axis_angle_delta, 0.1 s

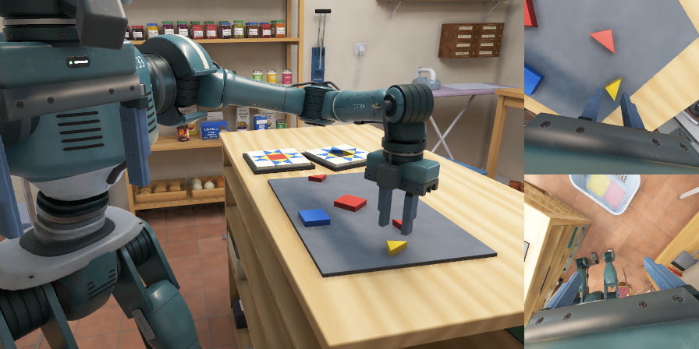R 356 -217 253, 0 0 -100, 0 -100 0, 110. L 504 260 60, 0 0 -100, 95 -31 0, 34. Base. Camera 652 -399 376, -51 79 -33, 84 54 -2

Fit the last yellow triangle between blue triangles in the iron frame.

right position: 0.0 0.0 0.0
left position: 0.1 -0.2 -0.3; rotation: 0.07 -0.76 -0.65 0.9
base: 0.0 0.0 0.0
